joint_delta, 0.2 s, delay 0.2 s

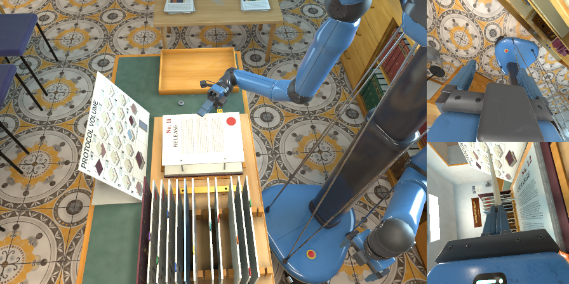R joints 68 0 75 83 -93 160, 404 -427 134, 89 44 -10, -5 -11 -99, 5. L joints 19 -22 137 0 -115 -19, 269 281 167, 0 0 -100, 0 -100 0, 94. Torso joints 825. Base. Camera 743 282 1105, -27 -49 -83, -88 48 1

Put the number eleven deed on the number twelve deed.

R501506477502500487495 B500500500
